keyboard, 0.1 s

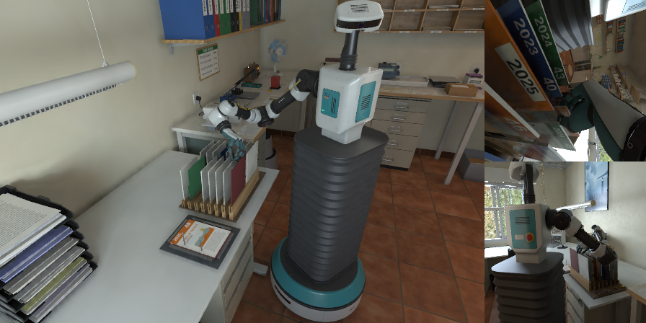R -54 618 1072, -12 81 -57, 95 -8 -30, 13, tips 15 33 124, 21 61 126, 4 60 125, -13 61 122, -28 63 109. Base. Camera 864, -2 51 86, 100 4 0

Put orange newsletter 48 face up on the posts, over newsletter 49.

> f1
